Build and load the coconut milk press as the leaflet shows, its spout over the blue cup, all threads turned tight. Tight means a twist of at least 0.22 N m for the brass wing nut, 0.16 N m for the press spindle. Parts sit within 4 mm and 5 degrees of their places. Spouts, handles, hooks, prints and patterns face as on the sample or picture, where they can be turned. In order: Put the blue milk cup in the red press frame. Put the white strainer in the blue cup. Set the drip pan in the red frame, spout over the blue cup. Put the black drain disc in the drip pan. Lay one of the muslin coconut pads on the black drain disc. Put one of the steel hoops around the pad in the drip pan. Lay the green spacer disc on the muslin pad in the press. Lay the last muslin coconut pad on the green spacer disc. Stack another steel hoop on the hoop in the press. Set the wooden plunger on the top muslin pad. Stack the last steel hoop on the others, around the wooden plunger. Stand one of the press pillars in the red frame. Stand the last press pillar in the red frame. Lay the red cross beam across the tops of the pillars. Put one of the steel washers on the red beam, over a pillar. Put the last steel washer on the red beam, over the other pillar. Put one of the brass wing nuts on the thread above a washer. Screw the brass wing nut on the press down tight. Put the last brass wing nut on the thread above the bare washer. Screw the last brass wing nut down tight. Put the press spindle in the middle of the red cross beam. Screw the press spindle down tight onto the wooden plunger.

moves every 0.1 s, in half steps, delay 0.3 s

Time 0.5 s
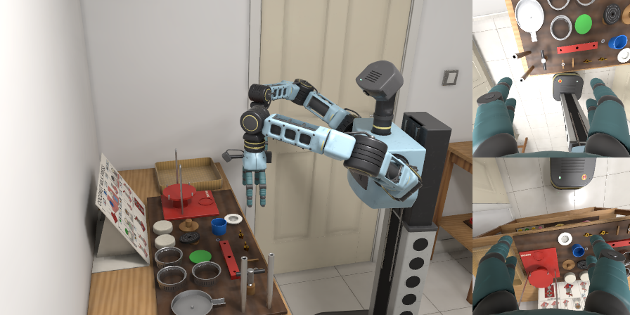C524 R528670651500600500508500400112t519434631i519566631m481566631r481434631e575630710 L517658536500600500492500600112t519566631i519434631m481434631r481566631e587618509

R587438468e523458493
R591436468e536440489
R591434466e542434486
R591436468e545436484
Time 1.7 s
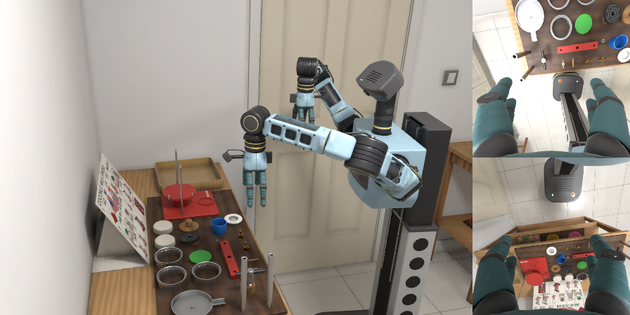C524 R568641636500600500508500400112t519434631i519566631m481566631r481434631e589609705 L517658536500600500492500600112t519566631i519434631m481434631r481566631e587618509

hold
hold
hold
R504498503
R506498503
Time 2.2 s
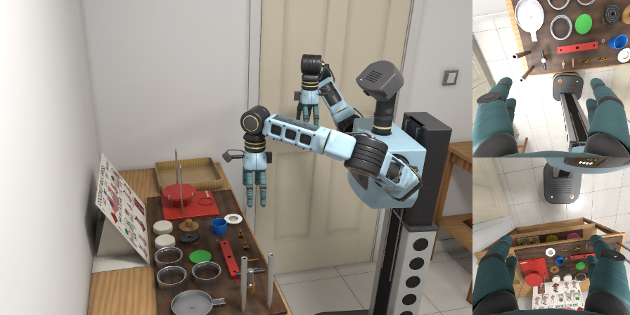C524 R570640635500600500508500400112t519434631i519566631m481566631r481434631e589609705 L517658536500600500492500600112t519566631i519434631m481434631r481566631e587618509

hold
hold
hold
R502498500 L502498500
R502490500e500490498 L502490500e498492502
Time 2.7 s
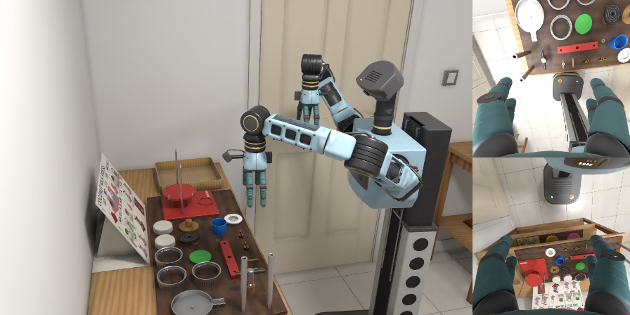C524 R570640635500600500508500400112t519434631i519566631m481566631r481434631e590609705 L517658536500600500492500600112t519566631i519434631m481434631r481566631e587618509

R502476500e500474498 L502476500e498476502
R502460500e500458500 L502458500e498460502
R504446501e498450498 L504444501e497450504
R504438501e499446496 L504436501e497448506
R502440500e499448496 L504440501e497450504
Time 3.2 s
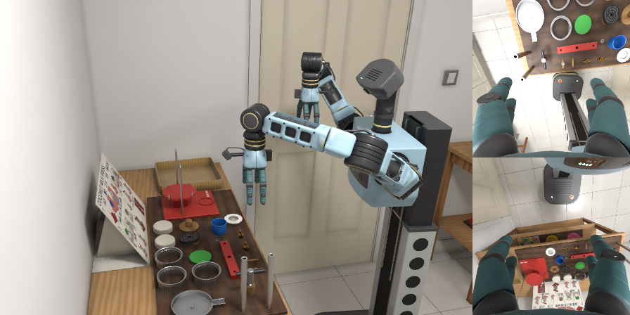C524 R570636635500600500508500400112t519434631i519566631m481566631r481434631e590605705 L517654536500600500492500600112t519566631i519434631m481434631r481566631e587614509

R502448500e498450498 L502448500e498452502
R502450500e498452500 L502450500e498452502
R502452500e498452500 L502452500e498452502
R502452500e498452500 L502452502e498452502
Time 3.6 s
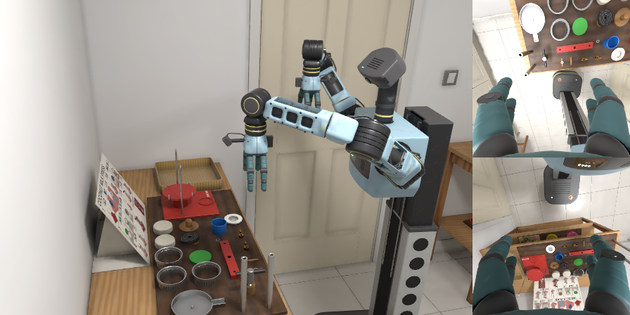C524 R570626635500600500508500400112t519434631i519566631m481566631r481434631e590595705 L517644536500600500492500600112t519566631i519434631m481434631r481566631e587605510

R504452501e498452500 L504450503e498452502
R504452501e498452500 L504452501e498452502
R502460502e498454502 L504460501e498454498
R502476502e497466504 L502474500e498466498
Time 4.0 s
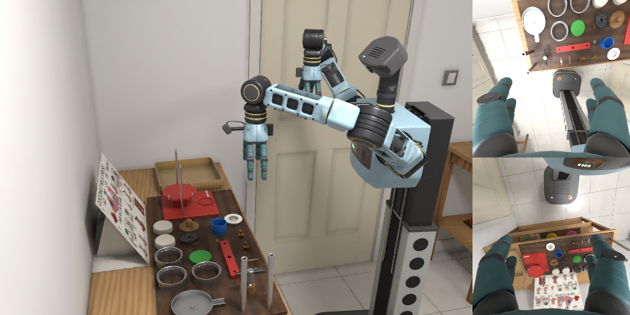C524 R570617635500600500508500400112t519434631i519566631m481566631r481434631e590586705 L517635536500600500492500600112t519566631i519434631m481434631r481566631e587596510

R502490500
hold
hold
hold
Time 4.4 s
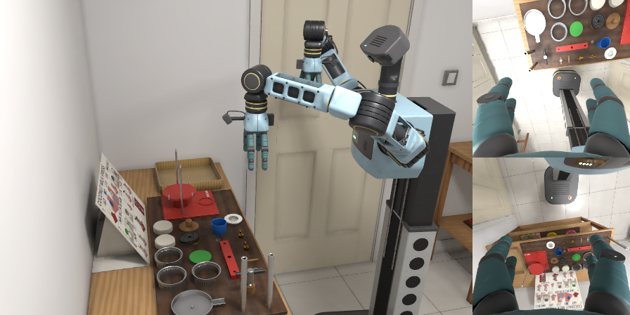C524 R570612635500600500508500400112t519434631i519566631m481566631r481434631e590580705 L517630536500600500492500600112t519566631i519434631m481434631r481566631e587589509

hold
hold
B505496498
B513489494
R497500506 B521481490
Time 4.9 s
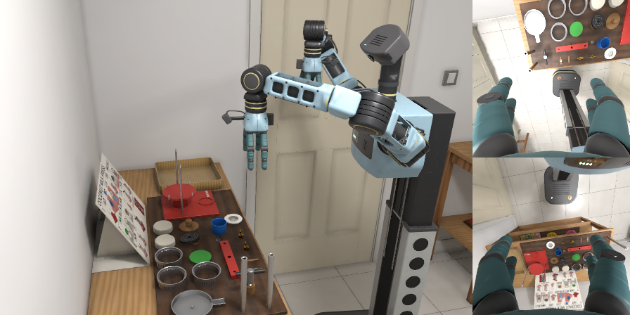C524 R570612635500600500508500400112t519434631i519566631m481566631r481434631e590580705 L517630536500600500492500600112t519566631i519434631m481434631r481566631e587589509

B528475486
B535469483
B541464480
B544460478
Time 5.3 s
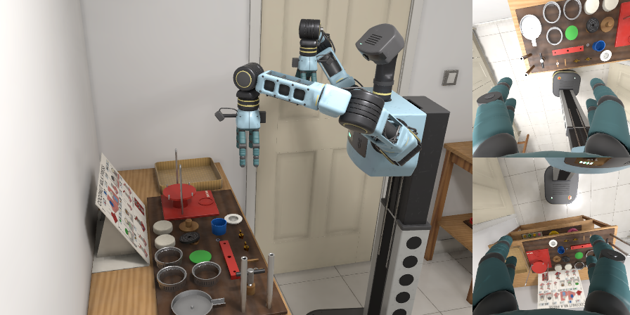C524 R563612643500600500505500400112t519434631i519566631m481566631r481434631e584580714 L507630545500600501495499600112t519566631i519434631m481434631r481566631e575589518

B547458477
B549456476
B549456476
B547457477
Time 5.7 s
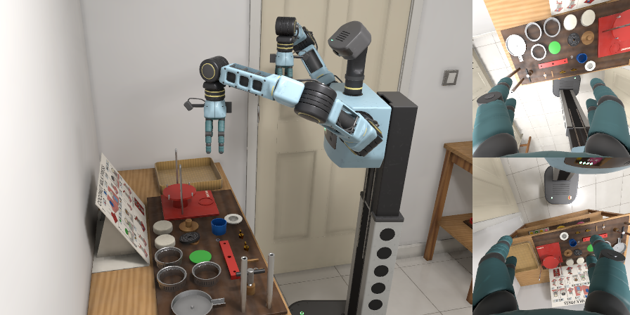C524 R542612667500600500498500400112t519434631i519566631m481566631r481434631e571580733 L479630574500600500502500600112t519566631i519434631m481434631r481566631e550589538

B545460478
B541464480
B535469483
B529474486
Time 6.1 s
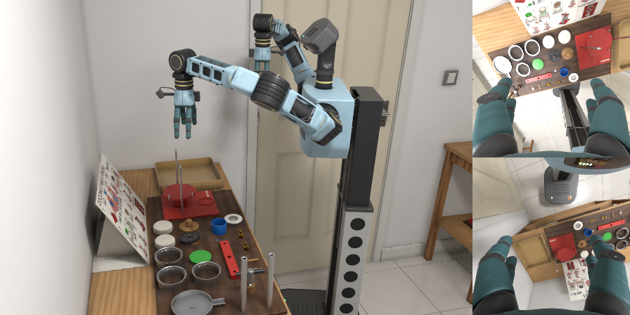C524 R526612689500600500491500400112t519434631i519566631m481566631r481434631e558580755 L457630600500600500508500600112t519566631i519434631m481434631r481566631e523589562

B522481489
B514488493
B506495497
hold
